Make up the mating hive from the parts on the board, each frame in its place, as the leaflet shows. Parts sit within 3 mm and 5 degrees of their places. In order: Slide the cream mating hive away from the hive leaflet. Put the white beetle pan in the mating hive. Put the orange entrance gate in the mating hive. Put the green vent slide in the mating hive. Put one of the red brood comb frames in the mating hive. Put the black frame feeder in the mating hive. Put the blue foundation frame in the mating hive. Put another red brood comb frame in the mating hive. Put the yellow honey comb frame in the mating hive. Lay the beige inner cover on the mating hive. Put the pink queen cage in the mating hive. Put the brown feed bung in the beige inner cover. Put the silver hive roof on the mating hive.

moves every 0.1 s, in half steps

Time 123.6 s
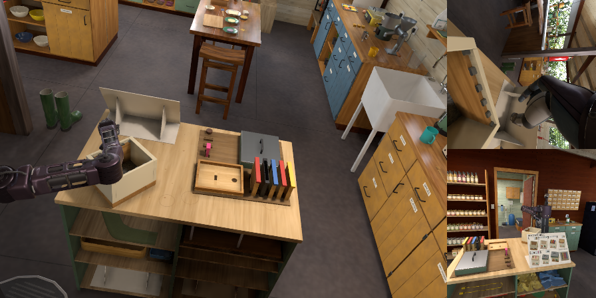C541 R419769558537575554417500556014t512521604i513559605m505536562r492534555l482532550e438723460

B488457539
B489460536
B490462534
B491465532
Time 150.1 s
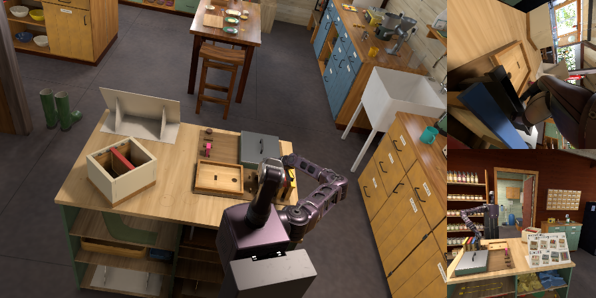C541 R605800560505586550400503506010t513522605i513554606m506537562r492534556l482533550e651737482

Rt501508498m500500497
Rt501511497i502491497r500500497
Rm500500497l500500498
Rt500510498i501491498r500500498
Rm500500497r500500498l500500498
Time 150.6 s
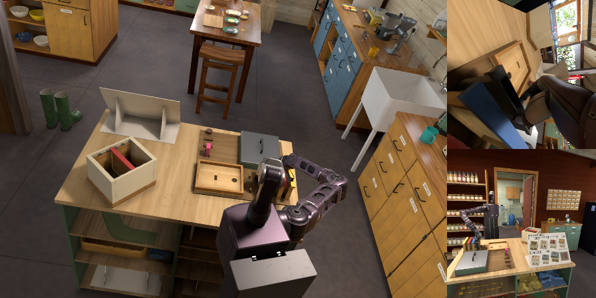C541 R605800560505586550400503506009t513523604i513553605m506537558r492533553l482533547e651738482

hold
R499488498t501509498m500500497r500500498l500501498
R499472498
R495452494
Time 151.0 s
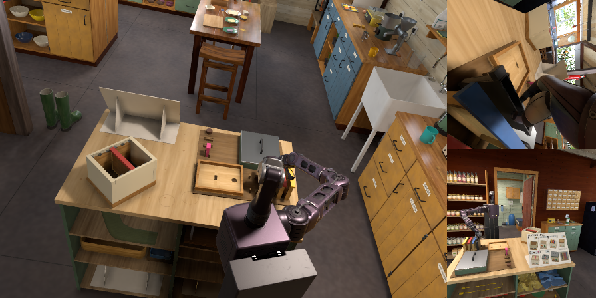C541 R605797560505586550400503506009t513523605i513554606m506537555r492533550l482534545e652737482

R492438486r500501499l500501499
R488432474
R482432461
R480440458
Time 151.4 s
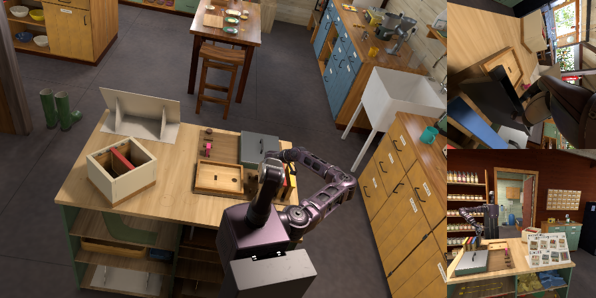C541 R603784554506586550400503506009t513523605i513554606m506537554r492534549l482535544e655732478

R483452465r500501499
R488470479
R493486491
hold
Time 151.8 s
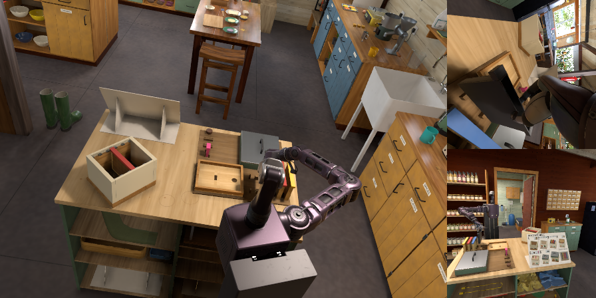C541 R601779551506586550400503506009t513523605i513554606m506537554r492535548l482535544e658729475

hold
hold
R498498497 B501501501
B506505508
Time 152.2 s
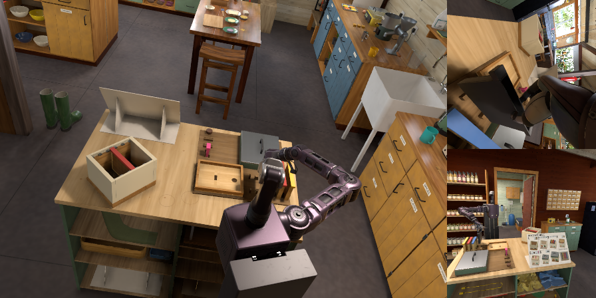C541 R601779551505586550400503505009t513523605i513554606m506537554r492535548l482535544e658729475

B515514521
B526524537
B536533550
B542539559
